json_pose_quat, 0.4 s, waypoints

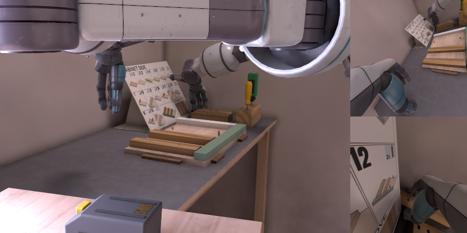R 944 -555 871, 2 -7 -100, 29 -95 7, 45, tips 22 42 151, 30 105 154, 5 109 154. L 532 278 1064, 0 0 -100, -91 40 0, 60, tips 21 -18 154, 29 -98 155, 6 -98 154. Base. Camera -310 905 1259, 68 -70 -21, -72 -69 0
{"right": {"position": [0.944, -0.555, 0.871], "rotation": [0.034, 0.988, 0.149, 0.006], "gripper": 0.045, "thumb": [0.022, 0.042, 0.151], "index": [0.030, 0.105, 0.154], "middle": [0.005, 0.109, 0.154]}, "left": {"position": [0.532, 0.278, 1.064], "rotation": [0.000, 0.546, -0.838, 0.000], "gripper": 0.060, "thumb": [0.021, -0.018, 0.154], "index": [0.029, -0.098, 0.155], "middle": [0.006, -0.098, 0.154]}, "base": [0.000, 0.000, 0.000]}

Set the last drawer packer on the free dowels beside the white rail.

{"right": {"position": [0.945, -0.558, 0.874], "rotation": [0.034, 0.991, 0.131, 0.005], "gripper": 0.030, "thumb": [0.025, 0.068, 0.141], "index": [0.030, 0.082, 0.153], "middle": [0.006, 0.100, 0.153]}, "left": {"position": [0.531, 0.279, 1.064], "gripper": 0.059, "thumb": [0.022, -0.018, 0.154]}}
